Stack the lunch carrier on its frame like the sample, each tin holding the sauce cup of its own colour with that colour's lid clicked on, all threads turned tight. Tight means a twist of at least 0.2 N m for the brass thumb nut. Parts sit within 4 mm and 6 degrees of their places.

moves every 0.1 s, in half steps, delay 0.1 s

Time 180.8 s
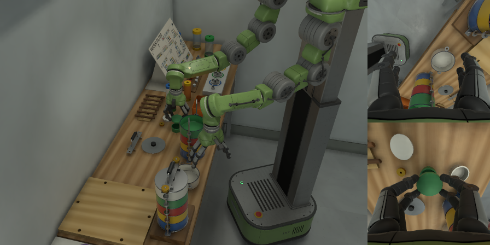C540 R486791606500600500597500474041t519473646i518531646m482531646r482473646e555719640 L520762507500600500406500466126t518574647i518426647m482426647r482574647e587705545

R498544501
R499536503
R501530502
R503522501
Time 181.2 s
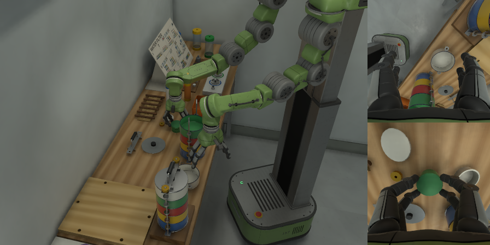C540 R485800605500600500597500474041t519473646i518531646m482531646r482473646e553720639 L520762507500600500406500466126t518574647i518426647m482426647r482574647e587705545

hold
hold
R503506503
hold
Rt500507499i500490499m500489498r500511497
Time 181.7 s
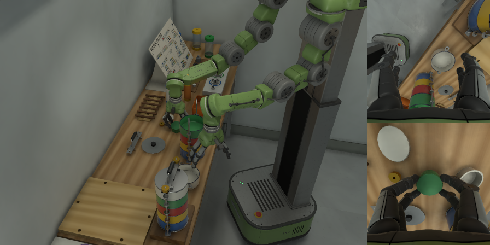C540 R485801605500600500597500474041t519473646i518530646m482531646r482473646e553720639 L520762507500600500406500466126t518574647i518426647m482426647r482574647e587705545

R505504507t500512497i500482496m500481495r500518494
R506504508t500516495i500477494m500476493r500523492
R506506508i500477494
R502504506
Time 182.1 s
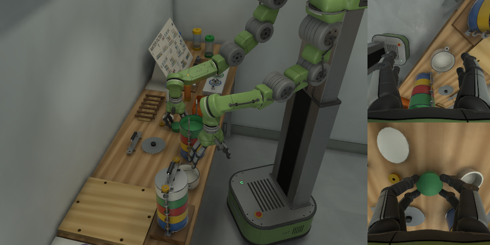C540 R486801606500600500597500474039t519474646i518530646m482530646r482474646e554721639 L520762507500600500406500466126t518574647i518426647m482426647r482574647e587705545

R503506503
R503508503i500477493
R503512503
R503516503
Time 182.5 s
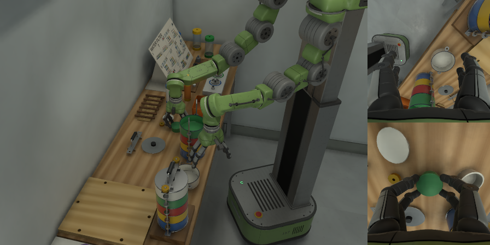C540 R486802606499600500597501474039t519474646i518530646m482530646r482474646e553721639 L520762507500600500406500466126t518574647i518426647m482426647r482574647e587705545

R504520505
R504522505
hold
hold
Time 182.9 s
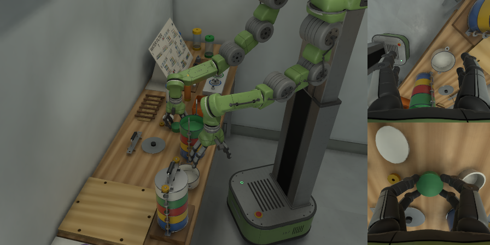C540 R485802606499600500597501474039t519475646i518530646m482530646r482474645e553721639 L521762507500600500406500466126t518574647i518426647m482426647r482574647e587705545

R504502505t499513496i500479495m500479495r500519495
R504482505t499511497i500482496m500483496r500516496
R504464505t499510498i500485497m500485497r500514497
R503448501t499506498i500491498m500491498r500509498
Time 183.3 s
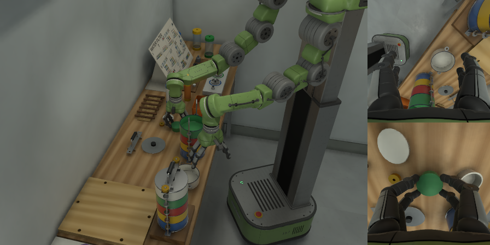C540 R485799606500600500597500474040t519474646i518530646m482530646r482474646e554721640 L519763507500600500406500466126t518574647i518426647m482426647r482574647e587705545

R505450502t499506498
R505460502
R503480501
hold
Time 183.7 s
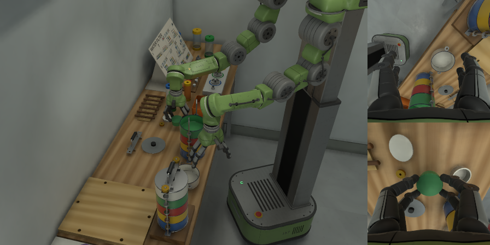C540 R486791606499600500597501474041t519473646i518531646m482531646r482473646e555720640 L520762507500600500406500466126t518574647i518426647m482426647r482574647e587705545

hold
R501498502
hold
hold
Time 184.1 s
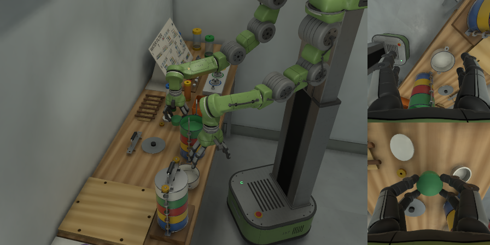C540 R486791606500600500597500474041t519473646i518531646m482531646r482473646e555719640 L520762507500600500406500466126t518574647i518426647m482426647r482574647e587705545

R507470495
R509438485
R512408478
R515392474
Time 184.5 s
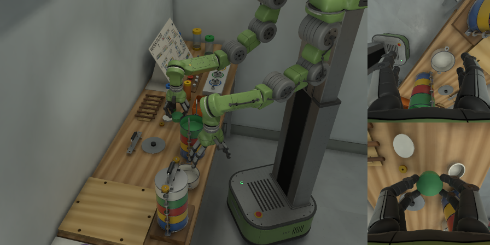C540 R487779603499600500597501474041t519473646i518531646m482531646r482473646e556717640 L520762507500600500406500466126t518574647i518426647m482426647r482574647e587705545

R515384472
R516382470
R520384464501506497500
R525388455501512497500
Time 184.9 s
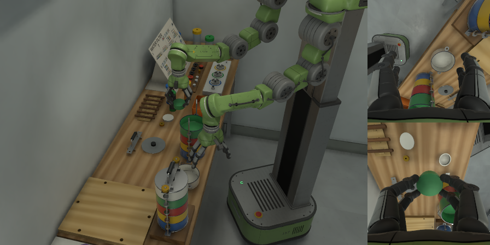C540 R490754596499600500596501473041t519473646i518531646m482531646r482473646e556707636 L520762507500600500406500466126t518574647i518426647m482426647r482574647e587705545

R530396442499520498500
R534406430500528500500e496432458 Le497502499
R541420420502538499500
R544432413499544498500
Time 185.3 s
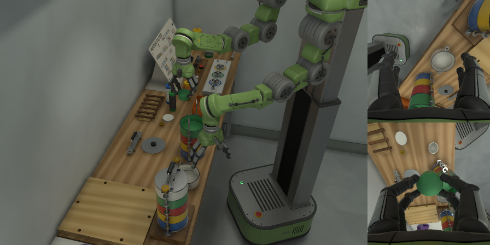C540 R497734581499600500588501453041t519473646i518531646m482531646r482473646e555694627 L520762507500600500406500466126t518574647i518426647m482426647r482574647e587705545

R546454412499546498500
R540478423500542500500
R526524453500526500500
R513566484498510501500
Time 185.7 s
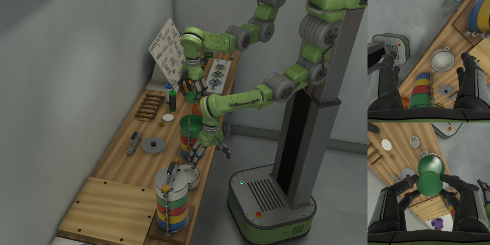C540 R505730565500600501571501430041t519473646i518531646m482531646r482473646e556692618 L520762507500600500406500466126t518574647i518426647m482426647r482574647e587706545

R504588500
R502590506
R500576506
R502558504
